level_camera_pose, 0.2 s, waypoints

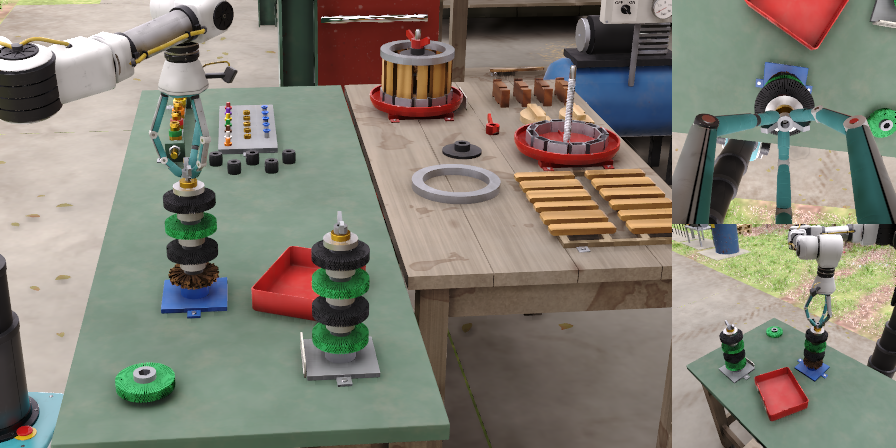R -263 692 1796, 0 100 0, -30 0 -96, 15, tips 0 -13 198, 12 7 199, -13 7 199. Base. Camera 947, 0 41 91, 100 0 0
R434673699500600500470500404015t500500500i500500500m500500500 B500500500

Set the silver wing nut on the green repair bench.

R434673699500600500538500407001t500513495i473489488m528490488
